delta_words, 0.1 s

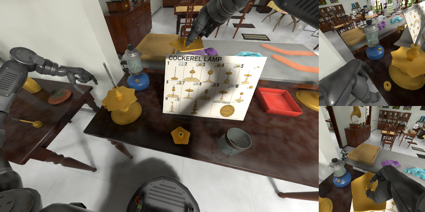R 101 157 429, -48 87 10, 21 0 98, 9, tips 15 30 124, 15 63 126, 7 45 62, -11 42 56, -22 42 51. L -381 360 426, 35 91 -22, -52 0 -85, 43, tips 15 -7 124, 15 -87 125, 6 -43 74, -10 -41 66, -22 -39 60. Base. Camera 499, -3 78 62, 100 4 0

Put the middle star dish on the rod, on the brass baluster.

R right 2 up 1 near 1 tipaway 0 close 9t503520493i503480493r500500500l500500500 L right 1 up 1 tipaway 0 open 1t500500500i500500500m500500500r500500500l500500500 B502483532
